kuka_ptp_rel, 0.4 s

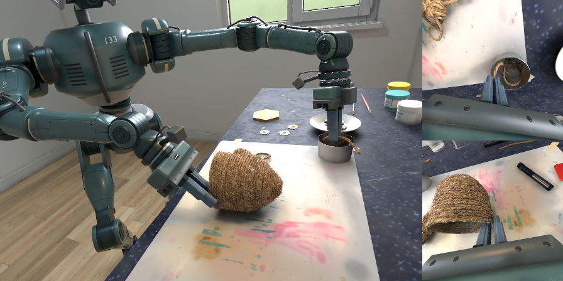R joints 78 -2 -88 55 -109 40 -169, 624 158 55, 45 55 -70, 76 -64 -1, 8. L joints 92 55 -99 50 102 -74 12, 583 505 78, 22 -8 -97, -31 94 -15, 4. Torso joints 272. Camera 1018 48 388, -85 27 -45, 36 92 -12

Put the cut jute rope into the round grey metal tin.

R: GRIP(8.1)
L: PTP_REL {A1 -2.45, A2 0.30, A3 -0.39, A4 -5.04, A5 5.11, A6 -1.03, A7 34.73}
L: GRIP(3.6)
